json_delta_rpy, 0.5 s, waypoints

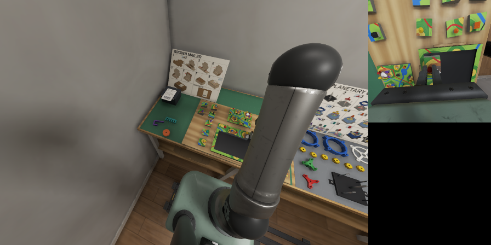R 473 -91 92, 0 0 -100, -100 0 0, 12. Base. Camera -2 176 725, 51 20 -84, 37 -93 0

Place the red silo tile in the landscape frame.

{"arm": {"position": {"x": 0.4, "y": -0.2, "z": -1.9}, "rotation": {"roll": 0.0, "pitch": 0.0, "yaw": 0.1}, "grip": 0.00}, "base": {"forward": 0.0, "left": -0.5, "turn_left": 0.0}}
